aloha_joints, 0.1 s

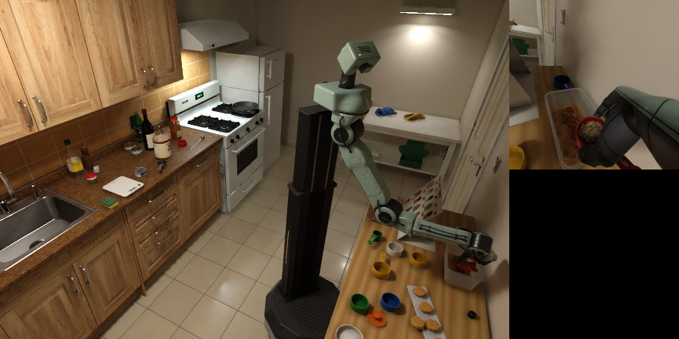R joints -27 33 67 40 -88 -43, 545 410 1030, -31 7 -95, 19 98 1, 40, tips 20 14 149, 20 93 150, 8 54 76, -14 51 68. Torso joints 821. Base. Camera 1057 -873 2085, -78 35 -52, 40 92 1
[-0.469, 0.577, 1.175, 0.691, -1.537, -0.750, 0.35, 0.020, 0.014, 0.149, 0.020, 0.093, 0.150, 0.008, 0.054, 0.076, -0.014, 0.051, 0.068, 0.821, 0.000, 0.000, 0.000]

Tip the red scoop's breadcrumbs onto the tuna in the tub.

[-0.514, 0.549, 1.254, 0.579, -1.465, -0.788, 0.22, 0.021, 0.035, 0.146, 0.022, 0.073, 0.147, 0.008, 0.054, 0.076, -0.014, 0.051, 0.068, 0.821, 0.000, 0.000, 0.000]
